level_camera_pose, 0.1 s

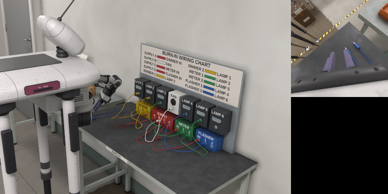R -295 826 1948, -57 81 -13, -22 0 98, 28. Camera 922, 1 35 94, 100 -4 0
R426707737443581487478500598028

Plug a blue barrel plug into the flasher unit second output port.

R423712742447581475458500591028
